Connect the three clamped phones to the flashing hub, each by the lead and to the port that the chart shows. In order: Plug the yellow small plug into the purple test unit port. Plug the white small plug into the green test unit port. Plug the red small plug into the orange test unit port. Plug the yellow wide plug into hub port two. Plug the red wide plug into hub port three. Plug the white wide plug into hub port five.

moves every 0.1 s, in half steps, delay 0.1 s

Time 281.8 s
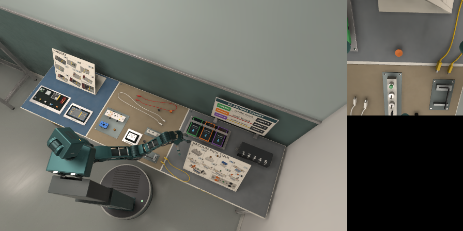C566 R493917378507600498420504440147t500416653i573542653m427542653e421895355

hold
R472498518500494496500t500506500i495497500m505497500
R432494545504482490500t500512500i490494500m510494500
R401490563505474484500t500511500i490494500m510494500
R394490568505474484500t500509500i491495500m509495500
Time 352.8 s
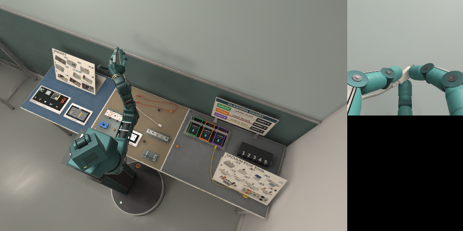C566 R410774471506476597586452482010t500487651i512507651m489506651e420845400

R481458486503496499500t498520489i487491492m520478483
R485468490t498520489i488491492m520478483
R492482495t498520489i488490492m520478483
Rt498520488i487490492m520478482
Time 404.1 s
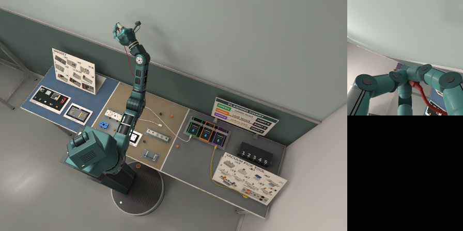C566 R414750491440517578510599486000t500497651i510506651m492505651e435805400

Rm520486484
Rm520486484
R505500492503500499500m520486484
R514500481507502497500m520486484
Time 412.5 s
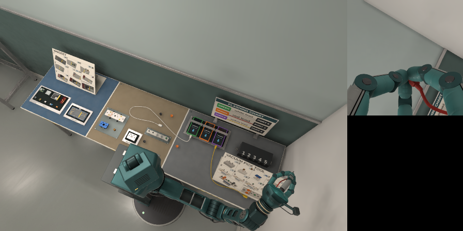C566 R609750291572509569494600494000t500497650i510506651m492505651e541822261

Ri481488486m520486484
Ri481488486m520486484
Ri481488486m520486484
Ri481488486m520486484
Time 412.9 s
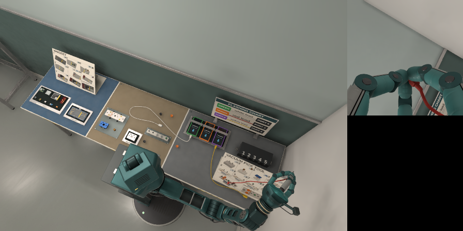C566 R609750291572509569494600494000t500497650i510506651m492505651e541822261

Ri481488486m520486484
Ri481488486m520486484
Ri481488486m520486484
Ri481488486m520486484
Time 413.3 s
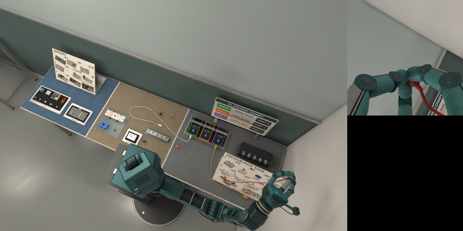C566 R608750291572509569494600494000t500497650i510506651m492505651e541822261

Ri481488486m520486484
Ri481488486m520486484
Ri481488486m520486484
Ri481488486m520486484
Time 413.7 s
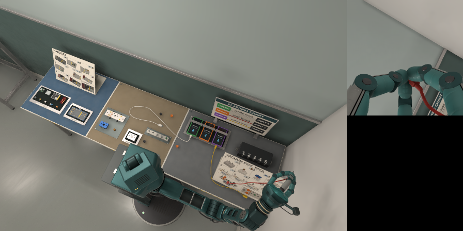C566 R609750291572509569494600494000t500497650i510506651m492505651e541822261

Ri481488486m520486484
Ri481488486m520486484
Ri481488486m520486484
Ri481488486m520486484
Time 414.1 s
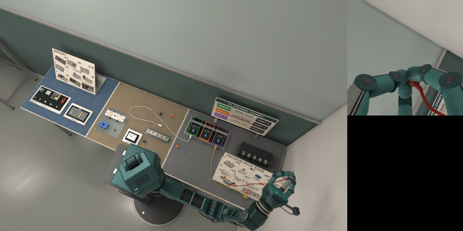C566 R609750291572509569494600494000t500497650i510506651m492505651e541822261

Ri481488486m520486484
Ri481488486m520486484
Ri481488486m520486484
Ri481488486m520486484
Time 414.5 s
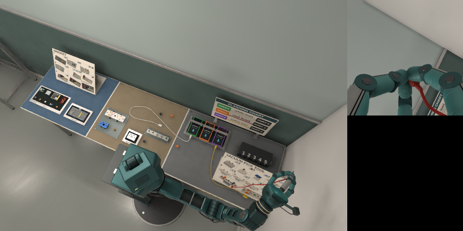C566 R609750291572509569494600494000t500497650i510506651m492505651e541822261

Ri481488486m520486484
Ri481488486m520486484
Ri481488486m520486484
Ri481488486m520486484
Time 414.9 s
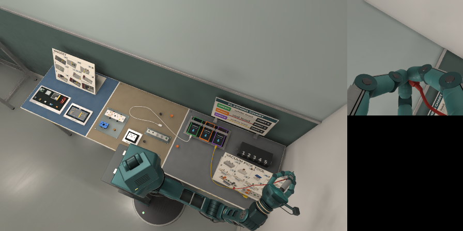C566 R609750291572509569494600494000t500497650i510506651m492505651e541822261

Ri481488486m520486484
Ri481488486m520486484
Ri481488486m520486484
Ri481488486m520486484
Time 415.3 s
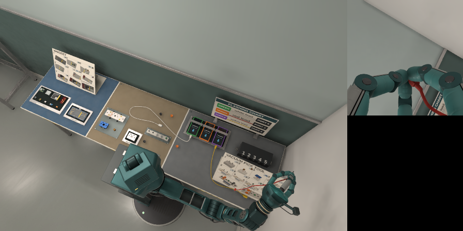C566 R609750291572509569494600494000t500497650i510506651m492505651e541822261

Ri481488486m520486484
Ri481488486m520486484
Ri481488486m520486484
Ri481488486m520486484
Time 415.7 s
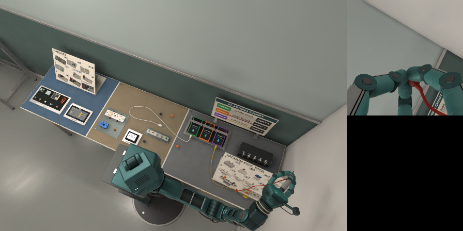C566 R609750291572509569494600494000t500497650i510506651m492505651e541822261

Ri481488486m520486484
Ri481488486m520486484
Ri481488486m520486484
Ri481488486m520486484
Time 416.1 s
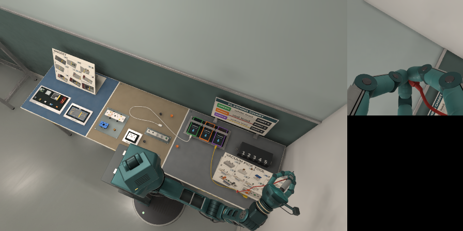C566 R609750291572509569494600494000t500497650i510506651m492505651e541822261

Ri481488486m520486484
Ri481488486m520486484
Ri481488486m520486484
Ri481488486m520486484
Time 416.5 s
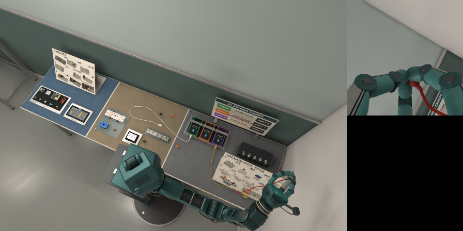C566 R609750291572509569494600494000t500497650i510506651m492505651e541822261

Ri481488486m520486484
Ri481488486m520486484
Ri481488486m520486484
Ri481488486m520486484
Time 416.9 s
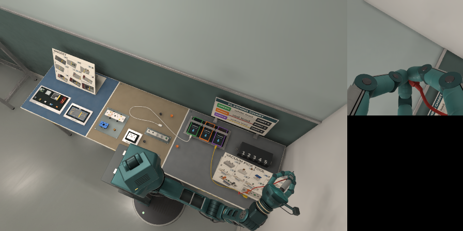C566 R609750291572509569494600494000t500497650i510506651m492505651e541822261

Ri481488486m520486484
Ri481488486m520486484
Ri481488486m520486484
Ri481488486m520486484
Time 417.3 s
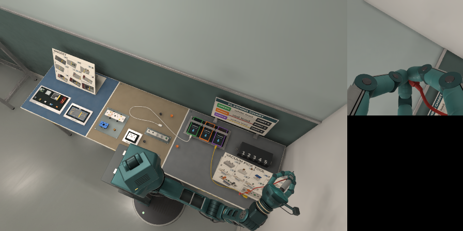C566 R609750291572509569494600494000t500497650i510506651m492505651e541822261

Ri481488486m520486484
Ri481488486m520486484
Ri481488486m520486484
Ri481488486m520486484
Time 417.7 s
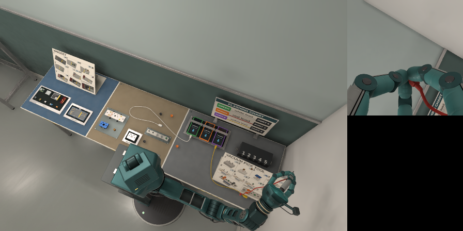C566 R609750291572509569494600494000t500497650i510506651m492505651e541822261

Ri481488486m520486484
Ri481488486m520486484
Ri481488486m520486484
Ri481488486m520486484
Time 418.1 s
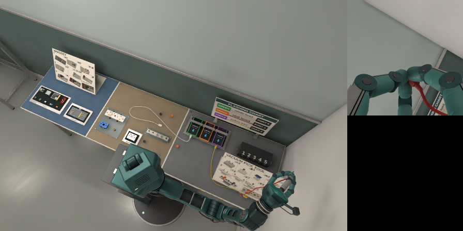C566 R609750291572509569494600494000t500497650i510506651m492505651e541822261

Ri481488486m520486484
Ri481488486m520486484
Ri481488486m520486484
Ri481488486m520486484
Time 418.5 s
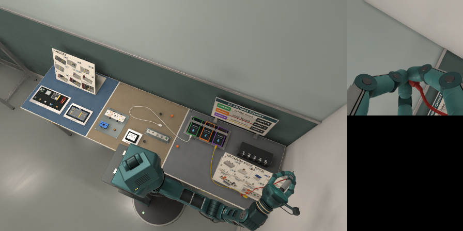C566 R609750291572509569494600494000t500497650i510506651m492505651e541822261

Ri481488486m520486484
Ri481488486m520486484
Ri481488486m520486484
Ri481488486m520486484
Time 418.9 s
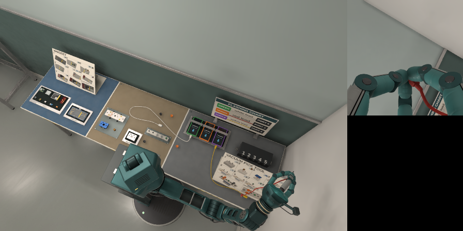C566 R609750291572509569494600494000t500497650i510506651m492505651e541822261

Ri481488486m520486484
Ri481488486m520486484
Ri481488486m520486484
Ri481488486m520486484
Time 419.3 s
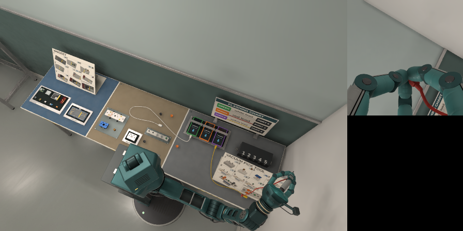C566 R609750291572509569494600494000t500497650i510506651m492505651e541822261

Ri481488486m520486484
Ri481488486m520486484
Ri481488486m520486484
Ri481488486m520486484
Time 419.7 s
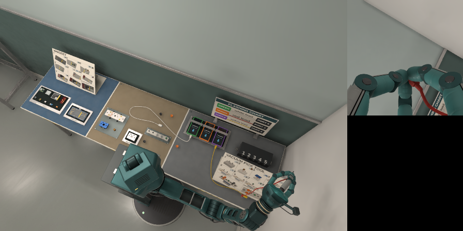C566 R609750291572509569494600494000t500497650i510506651m492505651e541822261

Ri481488486m520486484
R505502496i481488486m520486484
R516504489i481488486m520486484
R524506484i481488486m520486484
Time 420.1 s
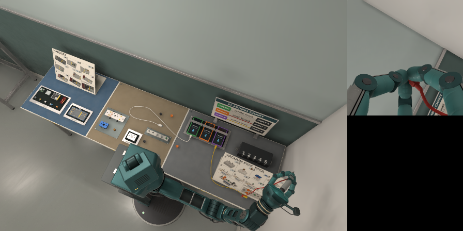C566 R609750290572509569494600494000t500497650i510506651m492505651e541822261

R528508482i481488486m520486484
R528512482i481488486m520486484
R525514483i481488486m520486484
R525516483i481488486m520486484
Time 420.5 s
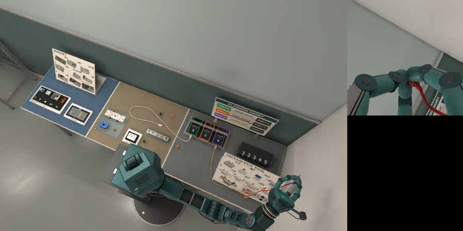C566 R615752286572509569494600494000t500497650i510506651m492505651e540821261

R525518483i481488486m520486484
R525520483i481488486m520486484
R527522484i481488486m520486484
R528522482i481488486m520486484
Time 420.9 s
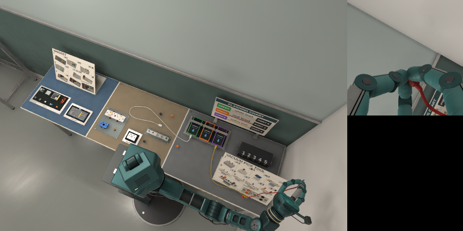C566 R621756283572509569494600494000t500497650i510506651m492505651e540820260

R525524483i481488486m520486484
R525526483i481488486m520486484
R527526484i481488486m520486484
R527526484i481488486m520486484
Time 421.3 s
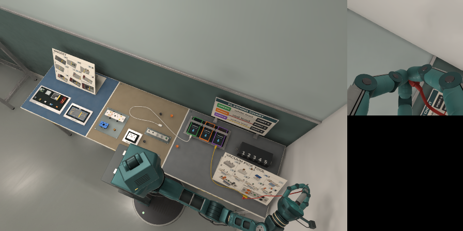C566 R626762279572509569494600494000t500497650i510506651m492505651e540819259

R525530483i481488486m520486484
R516534489499502502500i481488486m520486484
R499538502497502505500i481488486m520486484
R483544515494500506500i481488486m520486484
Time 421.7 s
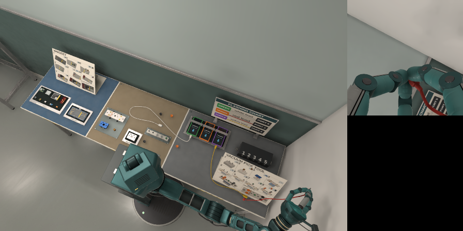C566 R630768276573510568493600494000t500497650i510506651m492505651e540819259

R476550523494498506500i481488486m520486484
R468556525494496506500i481488486m520486484
R461562525494494506500i481488486m520486484
R450572528494492506500i481488486m520486484
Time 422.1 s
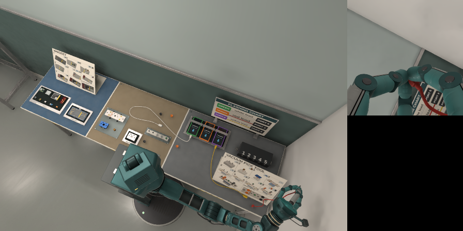C566 R625780281571516569489599489000t500497650i510506651m492505651e539831260

R436580531494488506500i481488486m520486484
R428584533492484505500i481488486m520486484
R424586535493482503500i481488486m520486484
R423586537495482504500i481488486m520486484
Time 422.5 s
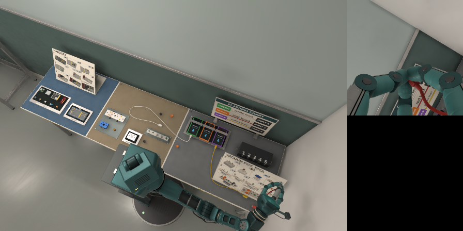C566 R611797287565521573487598483000t500497650i510506651m492505651e533849262

R423586537495482504500i481488486m520486484
R423586537495482504500i481488486m520486484
R421588536495480504500i481488486m520486484
R421588536495480504500i481488486m520486484
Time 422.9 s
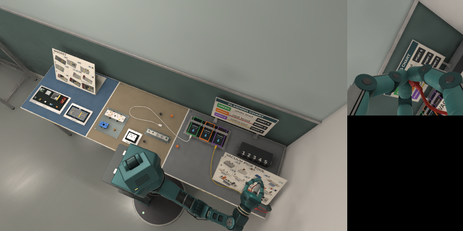C566 R594816296555525580487597478000t500497650i510506651m492505651e523866265

R423586537495482504500i481488486m520486484
R423586537495482504500i481488486m520486484
R423588537493480503500i481488486m520486484
R425588538493480503500i481488486m520486484
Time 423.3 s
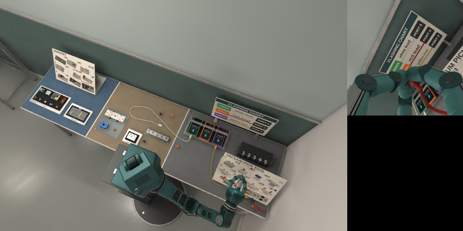C566 R577834303544530585487596473000t500497650i510506651m492505651e510880271

R427588537495482504500i481488486m520486484
R429590538492484505500i481488486m520486484
R432592540492482505500i481488486m520486484
R437594543493482503500i481488486m520486484
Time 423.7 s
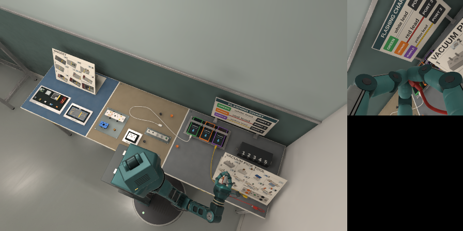C566 R561854312533535588488594467000t500497650i510506651m492505651e496890279

R442598544492482502500i481488486m520486484
R445598546492484502500i481488486m520486484
R447598547492484502500i481488486m520486484
R448600545491484504500i481488486m520486484
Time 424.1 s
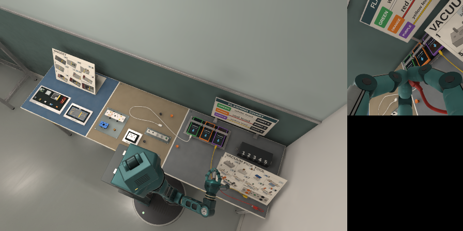C566 R548875321522539589492592461000t500497650i510506651m492505651e482896287

R448600545491484504500i481488486m520486484
R448598545492484502500i481488486m520486484
R449598548490486501500i481488486m520486484
R454598554489488503500i481488486m520486484
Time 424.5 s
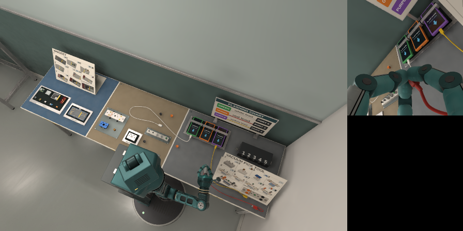C566 R537896331511545589495589455000t500497650i510506651m492505651e470898294

R459596562489490503500i481488486m520486484
R469594568487496501500i481488486m520486484
R478592576485500502500i481488486m520486484
R487588581485504502500i481488486m520486484
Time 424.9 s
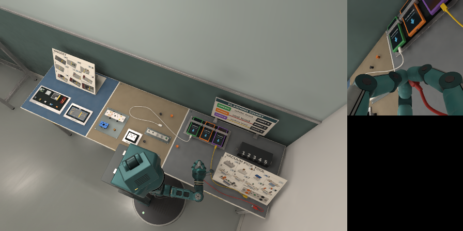C566 R529917345506553585496585447000t500497650i510506651m492505651e461899297

R494582586485508502500i481488486m520486484
R499580589483512501500i481488486m520486484
R500582590483512501500i481488486m520486484
R501588581486510500500i481488486m520486484
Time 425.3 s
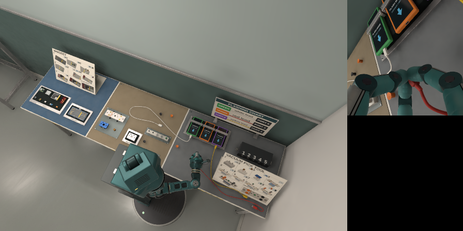C566 R527936364509563577492578438000t500497650i510506651m492505651e457899296

R504596561490508501500i481488486m520486484
R504586538494506501500i481488486m520486484
R504558517497504501500i481488486m520486484
R502532504i481488486m520486484
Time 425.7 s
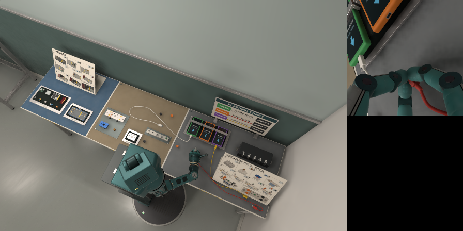C566 R527955375511568572489573433000t500497650i510506651m492505651e464899297

R501518498i481488486m520486484
R501510498i481488486m520486484
Ri481488486m520486484
Ri481488486m520486484
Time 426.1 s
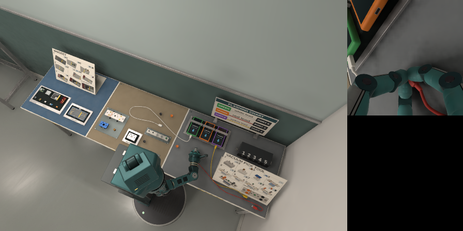C566 R527958375512568572489573433000t500497650i510506651m492505651e466899298

Ri481488486m520486484
Ri481488486m520486484
R495496497498500499500i481488486m520486484
R487488494496496500500i481488486m520486484
R474478489490492501500i481488486m520486484
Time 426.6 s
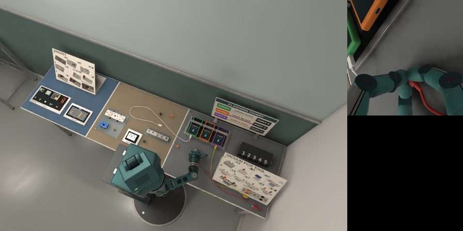C566 R527958374512569571489572432000t500497650i510506651m492505651e466899298

R466468483487488501500i481488486m520486484
R453462480485486502500i481488486m520486484
R446456478483484501500i481488486m520486484
R438458475483480501500i481488486m520486484
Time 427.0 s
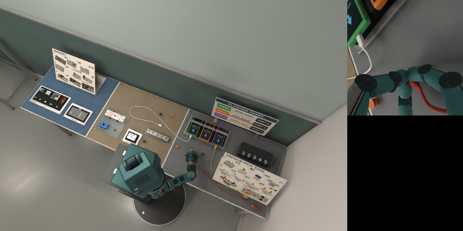C566 R518951371505576565495565424000t500497650i510506651m492505651e458899294

R430466475487478501500i481488486m520486484
R424476478492478502500i481488486m520486484
R422486482494476501500i481488486m520486484
R420492485497476501500i481488486m520486484
